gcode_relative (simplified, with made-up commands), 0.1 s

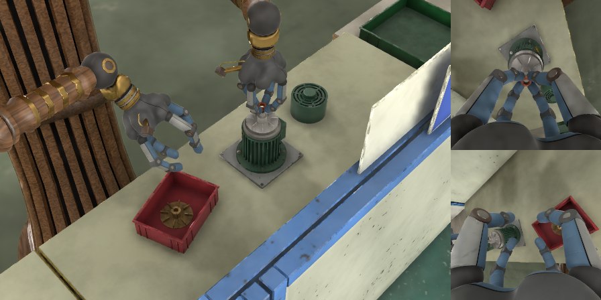R 455 250 260, 39 50 -77, -62 -48 -62, 70, tips 0 -45 179, 45 0 179, 0 45 179, -45 0 179. L 351 510 213, 0 0 -100, -82 -57 0, 16, tips 0 17 178, 16 0 178, 0 -18 179, -19 0 178. Camera 1394 -24 1356, -61 25 -75, 40 91 -3

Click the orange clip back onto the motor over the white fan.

T1 G91 G1 X1.6 Y-4.6 Z0.7 A0.0 B0.0 C0.0 S70.0
T2 G91 G1 X0.0 Y0.5 Z-0.5 A0.0 B0.0 C0.0 S1.2
